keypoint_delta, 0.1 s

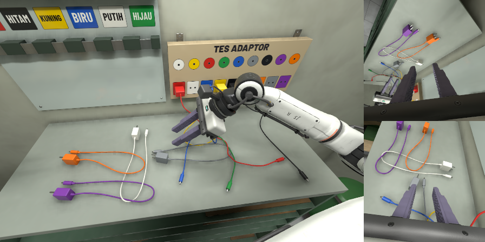R -17 384 341, -66 74 9, -5 -17 98, 40. L -444 239 166, 39 73 56, -81 -2 58, 40. Base. Head -22 43. Camera 500, 0 68 73, 100 0 0

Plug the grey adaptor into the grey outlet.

R478518484473474501490489502 L500500500 B500500500 E500500
